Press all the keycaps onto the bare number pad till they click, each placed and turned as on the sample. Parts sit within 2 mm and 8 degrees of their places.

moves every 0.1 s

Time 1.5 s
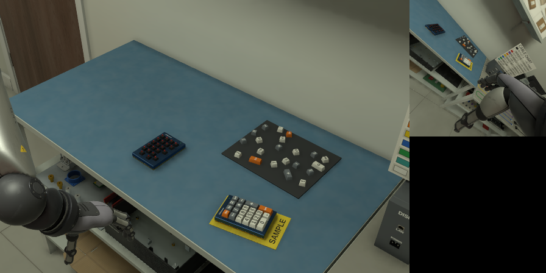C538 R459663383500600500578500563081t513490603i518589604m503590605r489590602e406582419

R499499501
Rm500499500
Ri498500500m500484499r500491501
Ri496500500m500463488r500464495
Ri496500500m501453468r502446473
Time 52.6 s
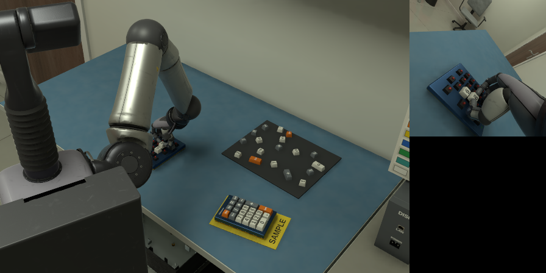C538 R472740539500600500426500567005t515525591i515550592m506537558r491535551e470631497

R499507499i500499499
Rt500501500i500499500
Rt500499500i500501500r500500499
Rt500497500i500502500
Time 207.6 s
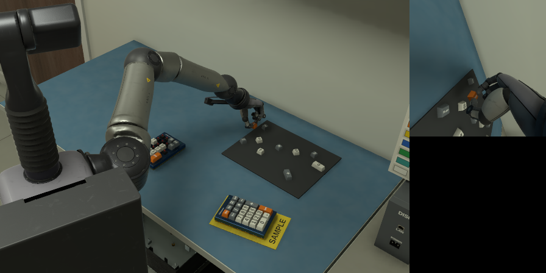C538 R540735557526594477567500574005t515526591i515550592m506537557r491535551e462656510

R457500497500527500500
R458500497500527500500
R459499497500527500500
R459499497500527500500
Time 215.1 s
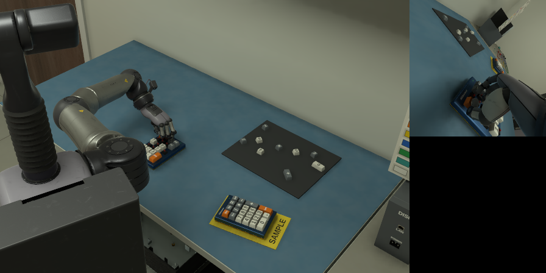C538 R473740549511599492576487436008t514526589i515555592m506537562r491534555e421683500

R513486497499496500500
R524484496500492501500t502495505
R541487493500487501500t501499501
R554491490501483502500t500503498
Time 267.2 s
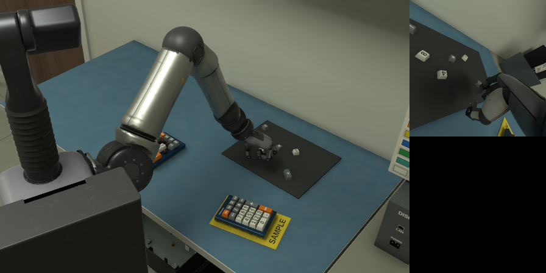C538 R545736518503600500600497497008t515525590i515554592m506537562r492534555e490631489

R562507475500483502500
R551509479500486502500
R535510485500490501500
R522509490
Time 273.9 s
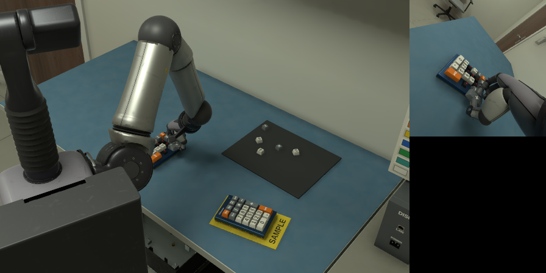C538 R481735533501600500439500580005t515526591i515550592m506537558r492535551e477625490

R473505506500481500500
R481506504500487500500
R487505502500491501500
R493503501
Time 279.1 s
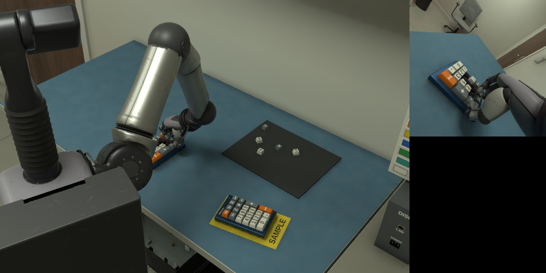C538 R480736539491599509429488569011t516522593i515554591m506537562r492534555e483630493

R566499513498515497500t499502497e515513503
R567499513497515497500e516516504
R567498513497515497500e515517505
R568499513497515498500
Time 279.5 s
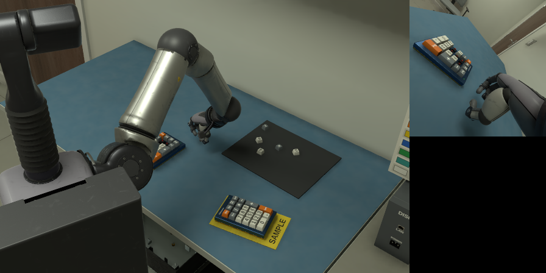C538 R501736543495600507440491580009t515524591i515554591m506537562r492534555e488635494

R568499514497515498500
R568499514497515498500
R567499514497515497500
R567502513497515497500
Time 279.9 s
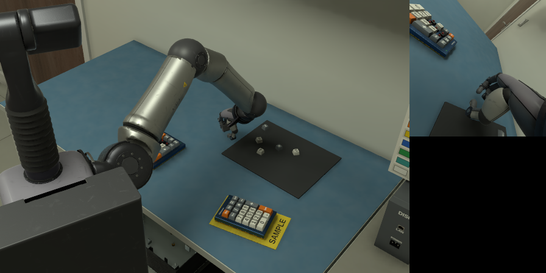C538 R523736548497600504454496589009t515524590i515554591m506537562r492534555e493643496

R566505513497515498500e526538501
R559508512498513498500
R548511510499511499500
R533511506499508499500
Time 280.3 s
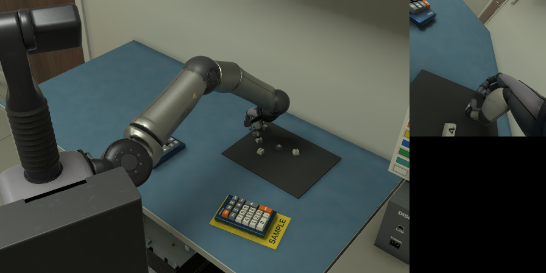C538 R542738552499600501467499594009t515524590i515554591m506537562r492534555e500654497

R520510504
R511506502500503499500
R505504501
hold
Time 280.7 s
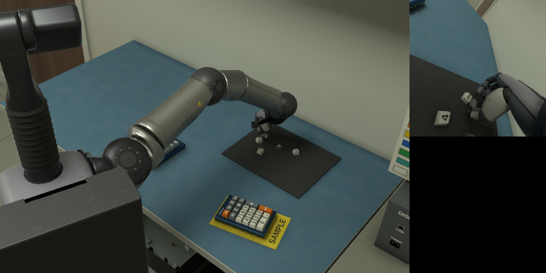C538 R547741553500600500471500596009t515524590i515554591m506537562r492534555e503660496

hold
hold
hold
R496505498
R493509498
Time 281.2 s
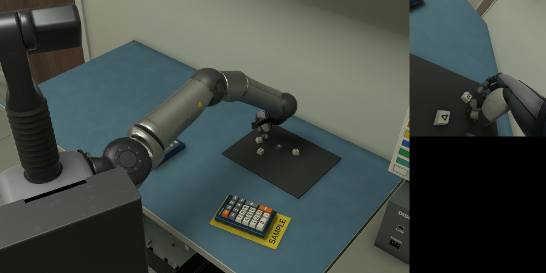C538 R547742554500600500471500596009t515524590i515554591m506537562r492534555e503660496

R493512498
R496511498
R498508498
hold
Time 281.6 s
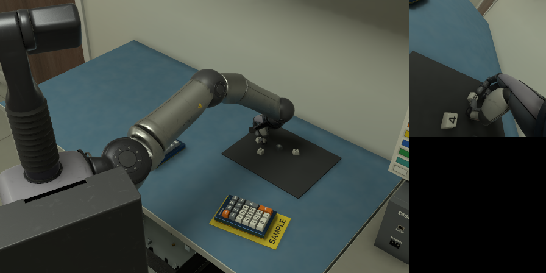C538 R546745553500600500471500596009t515524590i515554591m506537562r492534555e504661497

hold
Rt500503500i501496500
Rt500504500
Ri501495500
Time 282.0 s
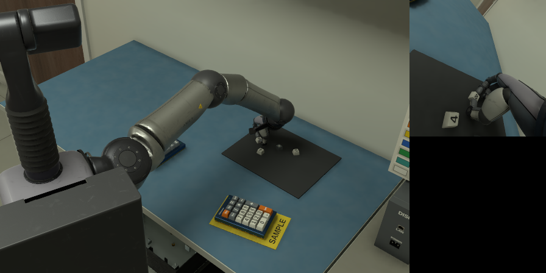C538 R546746553500600500471500596006t515526591i515552591m506537562r492534555e504662496

Rt500499500i500499500
Rt500500499i500498499r500500499
Rm500500498r500500498
Rt500503499i500498499m500500497
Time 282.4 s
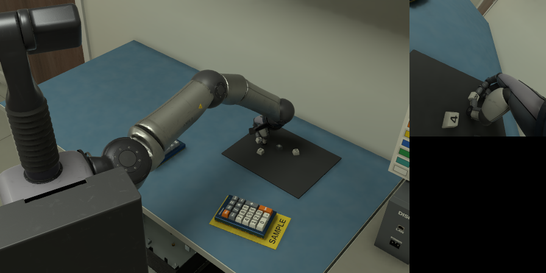C538 R546746553500600500471500596006t515526590i515551591m506537561r492534554e504662496

R499496500r500500498
R498492500m500500498r500501498
R494485500500502500500m500500498
R489480498500504500500
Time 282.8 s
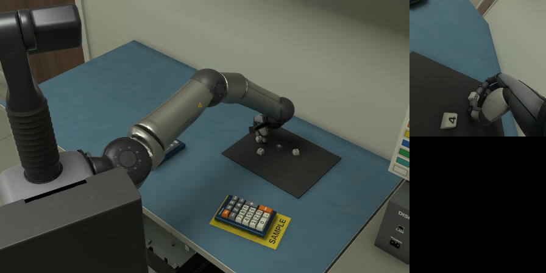C538 R546744553500600500472500596005t515526590i515551591m506537558r492534552e503660497

R478477497500508500500i500497499r500500499
R466477495500512500500e472455502
R453480493500517500500e465449500
R444483492500521500500e461447496
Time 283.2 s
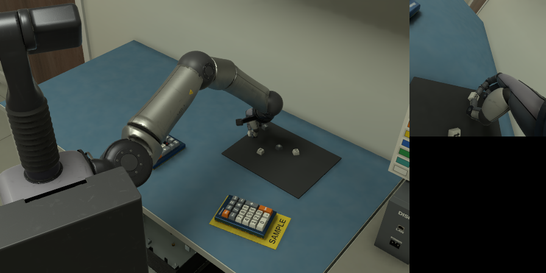C538 R537738552500600501482499598005t515526591i515551592m506537557r492534551e495648498

R438489490500523500500
R435494490499524500500
R433498489499524500500
R433499488499525500500
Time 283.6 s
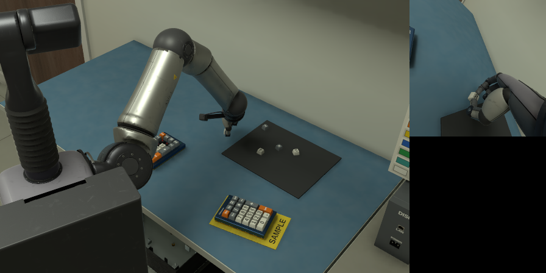C538 R518735550500600501508499600005t515526591i515550592m506537557r492534551e483634496

R433500488499525500500e427485507
R433500488499525500500e416494507
R434501489499525500500e412500502
R434501490499525500500e413504495
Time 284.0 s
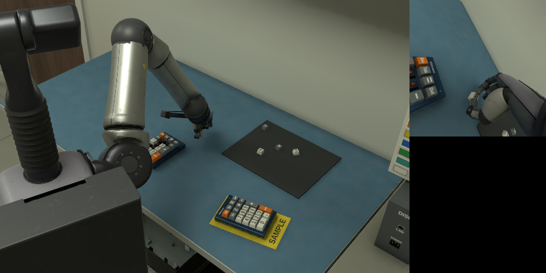C538 R497735546500600501534499594005t515526591i515550592m506537557r492534551e459630497

R435501490500525500500e416507487
R436501490500524500500e422509480
R443503490500521500500e434511479
R453505492500517500500e448512481
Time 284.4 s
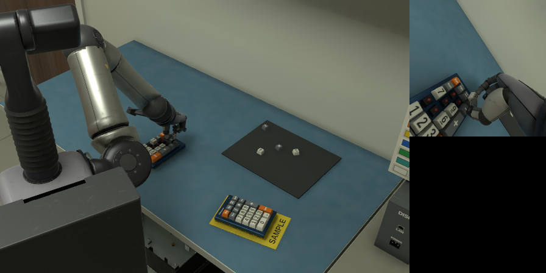C538 R478735543501600500557499582005t515526591i515550592m506537557r492534551e433632492

R467506494500512500500
R478506496500508501500
R488504498
R494502499
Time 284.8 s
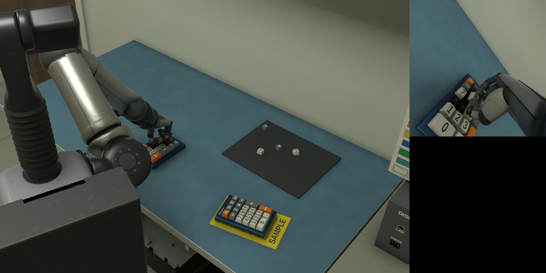C538 R469737542500600500566500575005t515526591i515550592m506537557r492534551e424635488

hold
R499500499
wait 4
R500499499
hold
hold
R500501499t500502499
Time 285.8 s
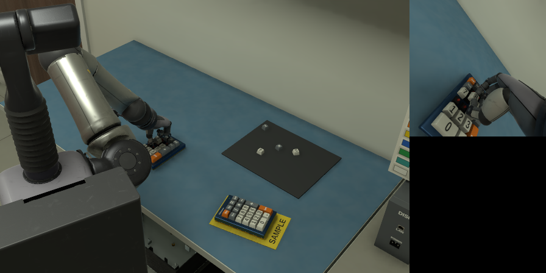C538 R469738542500600500566500575005t515526591i515550592m506537557r492534551e424636488

R500503499t500501499i500498499
R500506499m500500501r500500501
R499508499
R499508500t500501500
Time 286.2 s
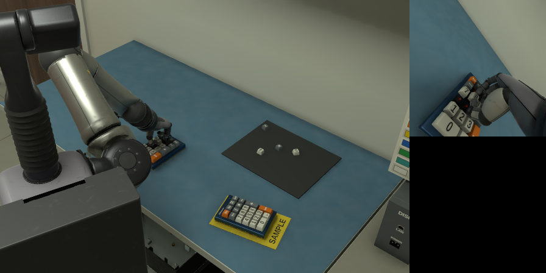C538 R469739542500600500566500575005t514526590i515550592m506537558r492534551e424637489

R499507500i500499500
Rt500501500
Rt500499500i500501500
Rt500498500i500503500
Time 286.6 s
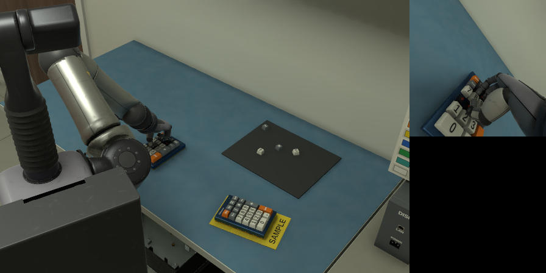C538 R469741542500600500566500575006t514525591i515550592m506537558r492534552e423639490

Rt500497500
Rt500498500
R500499499
R501495498
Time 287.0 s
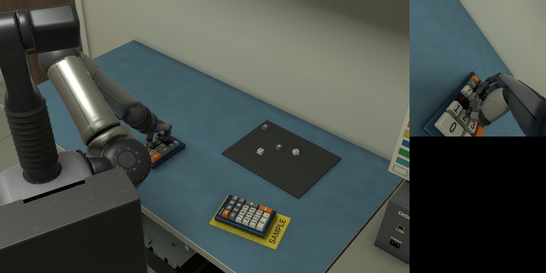C538 R469741542500600500566500575008t515524590i515552591m506537558r492534552e423639490

R502492497t500498501i499502501
R502491497t500499500
Rt500501500i500502500m500500501r500500501
Ri500501500m500500503r500500502
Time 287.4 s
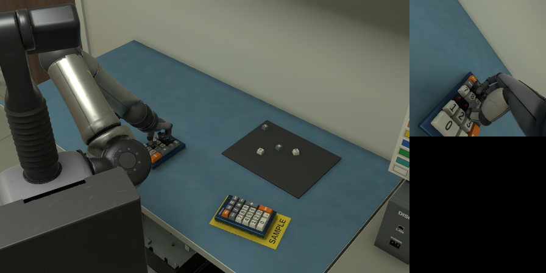C538 R469739541500600500566500575010t514523590i515554592m506537558r492534552e424637489

Rr500499503
R500499499m500500503
hold
R501499500501500499500r500500501
R503499505506500494500
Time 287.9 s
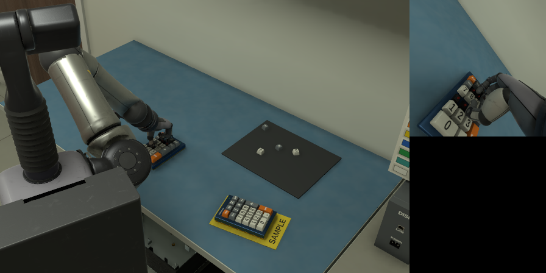C538 R469739541500600500566500575009t514524590i515554592m506537562r492533555e424637489

R505500510510499490500
R503502510510499490500
R500506507
R499510502
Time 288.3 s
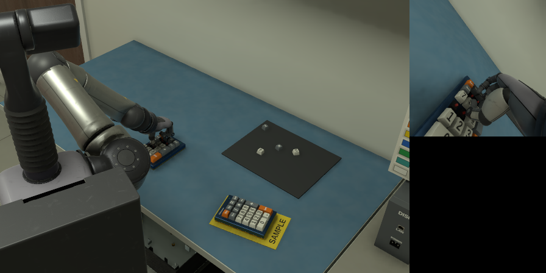C538 R471740544509599509565487575009t514524590i515554592m506537562r492534555e415646487

R499513499
R499514499
R500512500
Rt501498504
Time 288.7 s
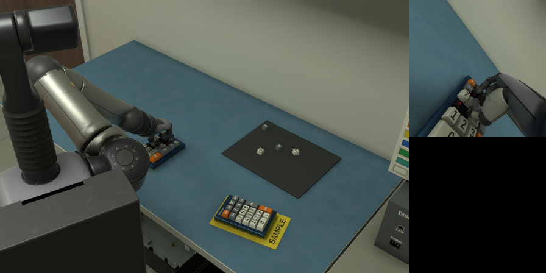C538 R470741544509599511565486575007t514527587i515554592m506537562r492534555e414648487

hold
Rt501497506
Rt501496507
R501508501
R501500501t501495507
R504491502t501494507
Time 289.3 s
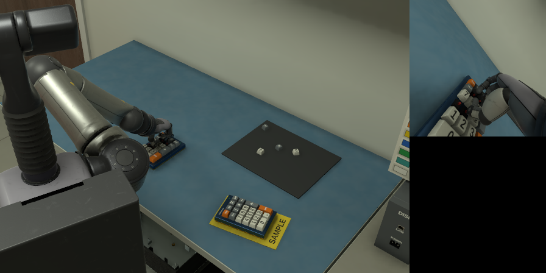C538 R470740544509599511565486575006t514527589i515554592m506537562r492534555e414647487

R513487505500501500500t501493507
R525485507499502500500t501494504
R542487510499504501500
R557491514498505502500t499502497
